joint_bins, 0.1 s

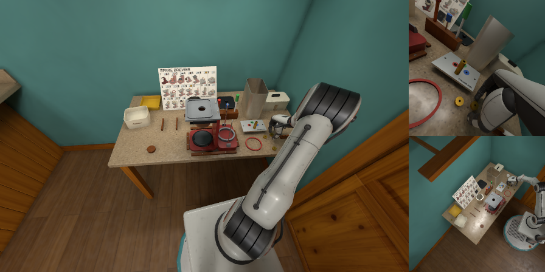R joints 53 41 95 51 33 -102, 542 -458 23, 0 0 -100, 99 -16 -1, 23, tips 21 35 177, 22 97 178, 9 62 105, -14 57 94, -31 56 84. Torso joints 474. Base. Camera 16 136 786, 62 -15 -77, -24 -97 0

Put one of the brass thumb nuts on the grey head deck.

128 128 128 128 128 128 26 128 131 128 128 126 128 128 128 128 128 128 128 128 128 128 128 128 128 128
